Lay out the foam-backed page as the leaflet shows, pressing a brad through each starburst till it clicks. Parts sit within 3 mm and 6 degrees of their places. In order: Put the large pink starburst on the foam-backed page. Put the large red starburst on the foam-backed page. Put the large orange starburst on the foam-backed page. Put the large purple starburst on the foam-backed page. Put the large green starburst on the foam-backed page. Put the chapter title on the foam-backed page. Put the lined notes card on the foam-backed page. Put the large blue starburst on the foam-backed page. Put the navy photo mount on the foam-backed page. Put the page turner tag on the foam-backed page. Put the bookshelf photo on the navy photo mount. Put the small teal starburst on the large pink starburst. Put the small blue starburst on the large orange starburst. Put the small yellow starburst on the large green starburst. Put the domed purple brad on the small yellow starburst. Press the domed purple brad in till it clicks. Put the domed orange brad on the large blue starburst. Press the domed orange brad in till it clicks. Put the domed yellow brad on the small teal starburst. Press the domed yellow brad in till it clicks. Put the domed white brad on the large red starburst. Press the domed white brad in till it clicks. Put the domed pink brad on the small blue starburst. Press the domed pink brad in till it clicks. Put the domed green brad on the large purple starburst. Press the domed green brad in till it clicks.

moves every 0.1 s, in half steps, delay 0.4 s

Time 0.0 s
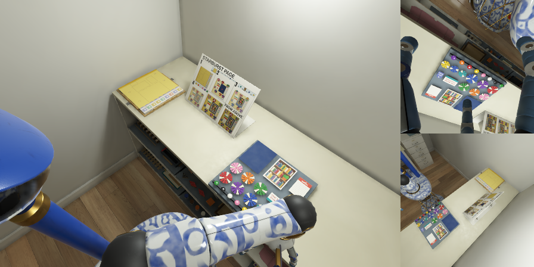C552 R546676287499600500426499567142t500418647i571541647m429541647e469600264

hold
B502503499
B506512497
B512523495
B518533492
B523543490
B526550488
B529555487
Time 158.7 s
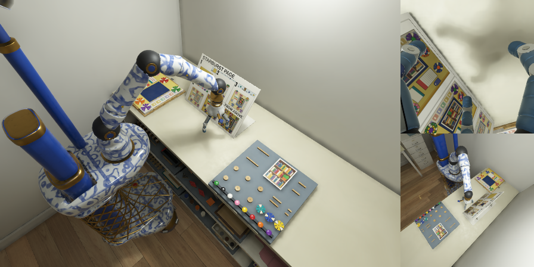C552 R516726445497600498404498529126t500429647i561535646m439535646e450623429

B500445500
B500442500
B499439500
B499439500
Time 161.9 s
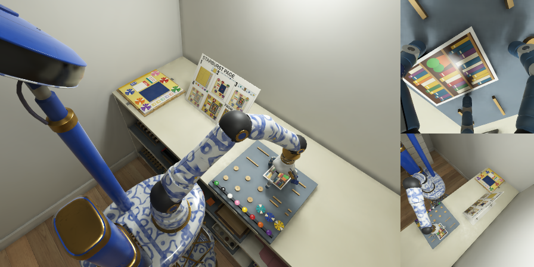C552 R586733370497600497404498529126t500429647i561535646m439535646e522626356

Rt500510500i492495500m508495500
Rt500505500i498499501m503498501
Rt500505501i494496502m508496502
Rt500504501i495497501m507496502
hold
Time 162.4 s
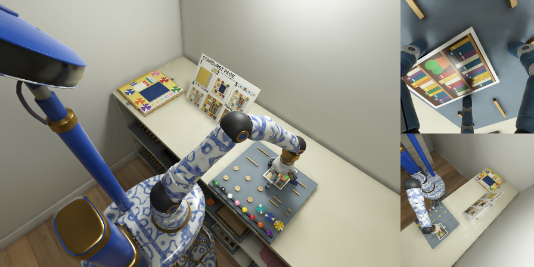C552 R586735370497600497404498529123t500430647i560535646m439535646e523627356

R498500499
Rt500504500i498499500m508495501
hold
Rt500505500i498499500
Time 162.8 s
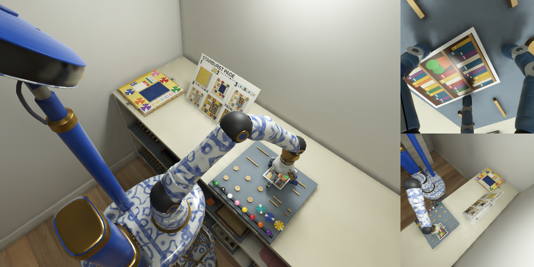C552 R586735370497600498404498529114t500435647i554531648m442533647e523626356

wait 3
R501496498
R501490498
R500482500
R499476504m505493500
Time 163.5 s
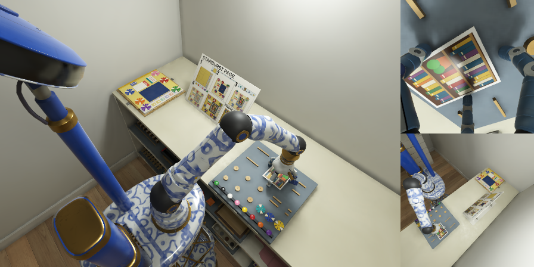C552 R586734370497600497404498529108t500436647i550529648m444533647e523626356

R490466509
R479460518
R452468538
R428480559
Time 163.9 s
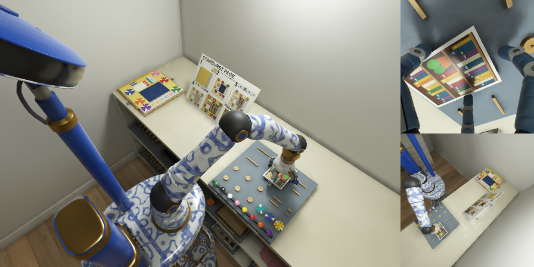C552 R586732370497600497404498529108t500436647i550529648m445534647e522626355

R413486571m504493501
R410488572e442474524
R411488570
R410488572
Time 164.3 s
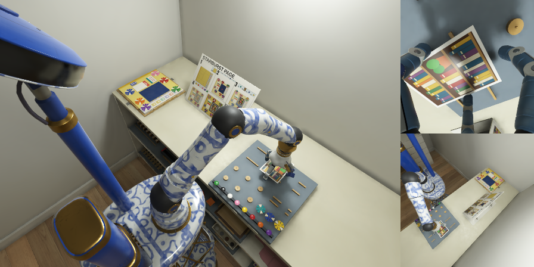C552 R579725376497600497404498529108t500436647i550529648m445533646e516621355

R413488571
R411490570
R411490570
R411492570
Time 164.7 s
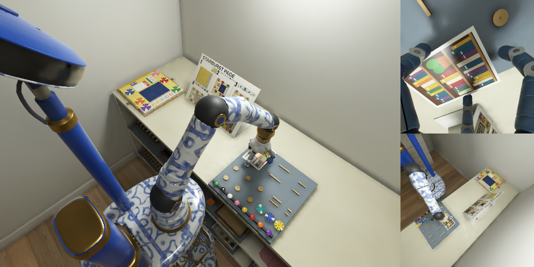C552 R562723389498600497404499529108t500436647i550529648m445533647e504615360

R412494572
R412498572e461502524
R413502571e462504529
R413504571
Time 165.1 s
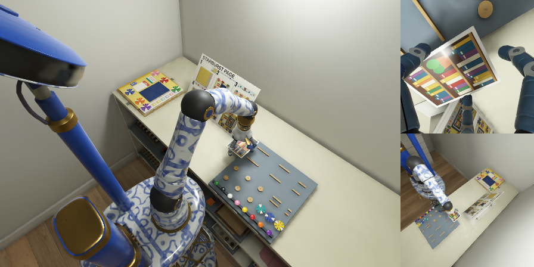C552 R541721406498600497404499529108t500436647i550529648m444533647e495612362

R410506572
R413508571
R413508571
R413508569
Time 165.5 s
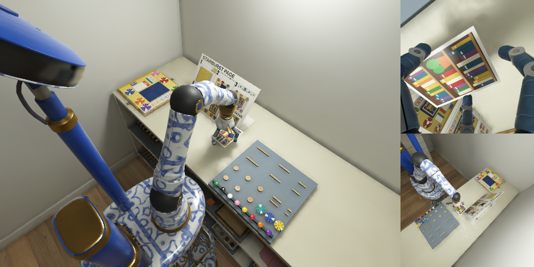C552 R523721421498600496404499529108t500436647i550529648m444533647e487612367

R413508569
R413510571
R413510571e460532541
R410508572
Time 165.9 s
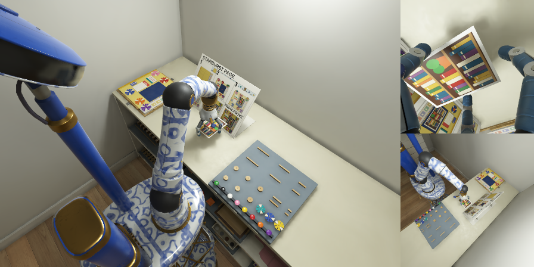C552 R504722436498600496404499529108t500436647i550529648m444533647e480615374

R410508572
R415508571
R419508566
R428508559
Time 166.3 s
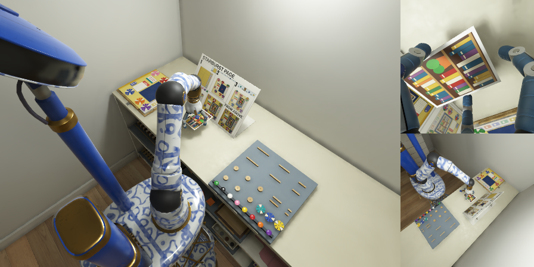C552 R485724451498600496404499529108t500436647i550529648m444533647e473621383

R445506546
R461504533
R479502516
hold
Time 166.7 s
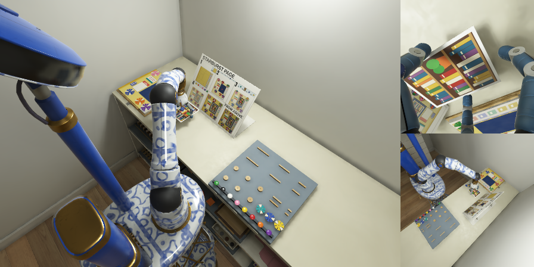C552 R467726465498600496404499529108t500436647i550529648m444533647e465631392

hold
hold
hold
hold
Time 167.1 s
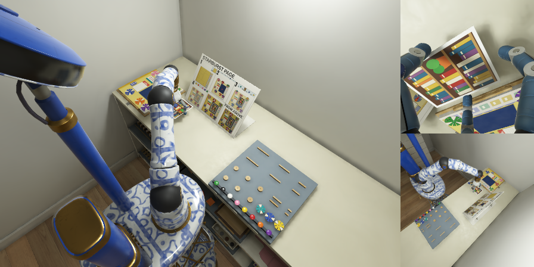C552 R460727471498600496404499529108t500436647i550529648m444533647e462637397

B500503500
B500510500
B500518500
B501524500
B501530500
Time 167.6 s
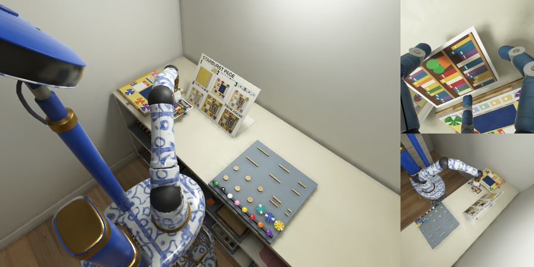C552 R460727471497600497404499529108t500436647i550529648m444533647e462637397

B501537500
B500541500
B501545499
B501547499
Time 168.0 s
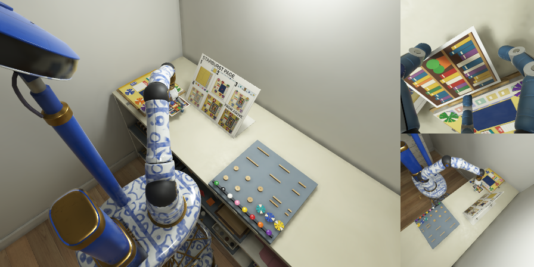C552 R454726477497600497404498529108t500436647i550529648m444533647e457637401

B501548500
B501548500
B501549500
B501546500
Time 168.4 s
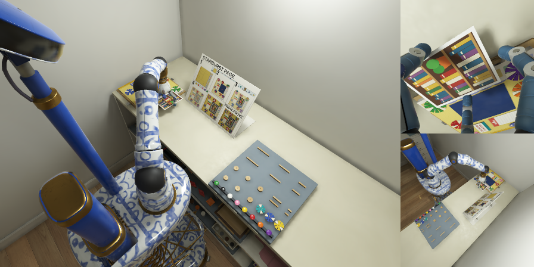C552 R443726490497600497404499529108t500436647i550529648m444533647e446637414

B501541500
B501537500
B500532500
B500526500
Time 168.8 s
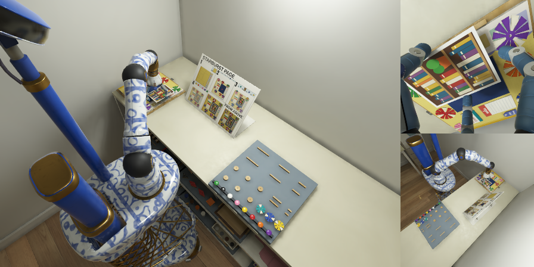C552 R429727506498600497404499529108t500436647i550529648m444533647e432637429

B500519499
B500511499
hold
hold
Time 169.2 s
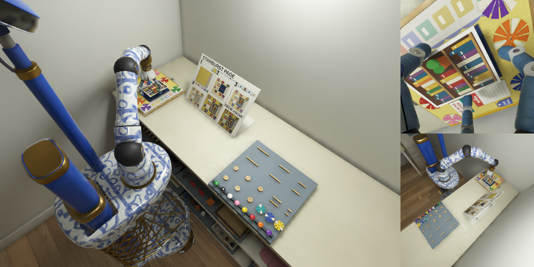C552 R419727517498600497404499529108t500436647i550529648m444533647e422637441

hold
hold
R500512500
R502526501
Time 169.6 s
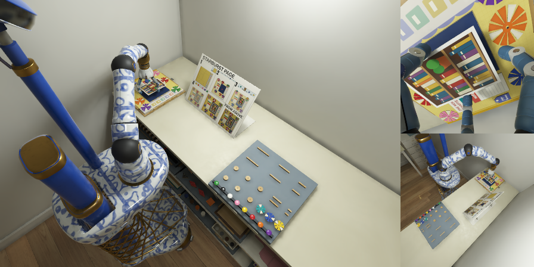C552 R417727519498600497404499529108t500436647i550529648m444533647e418637445

R502532501502500501500
R502528501
R500522500
R500518500
